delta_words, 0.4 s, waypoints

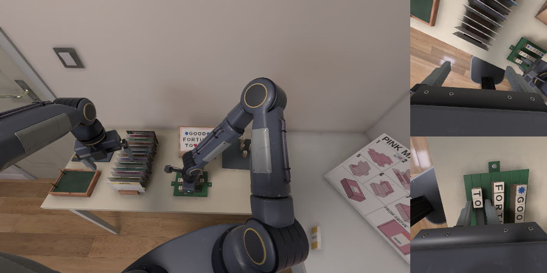R -82 738 320, -18 98 0, 3 0 100, 25. L -314 500 311, 0 100 0, 94 0 34, 110. Base. Camera 776, 0 76 65, 100 0 0

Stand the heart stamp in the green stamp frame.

R right 2 up 23 away 1 tipaway 0 L right 0 tipaway 0 B500500500
